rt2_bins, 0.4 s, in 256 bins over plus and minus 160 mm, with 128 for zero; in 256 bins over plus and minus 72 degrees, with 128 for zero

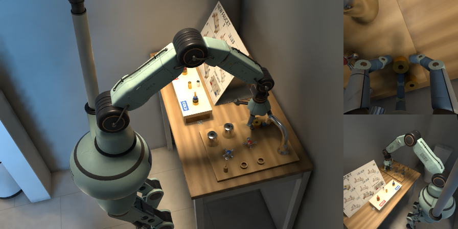R 552 -43 33, -1 0 -100, 85 52 -1, 46, tips 0 -31 146, 27 15 147, -27 15 147. Base. Camera 14 -988 1323, 12 65 -75, 96 -28 -9

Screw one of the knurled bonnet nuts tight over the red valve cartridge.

0 128 128 128 128 128 128 191 128 132 128 124 126 128 131 126 128 128 128 128
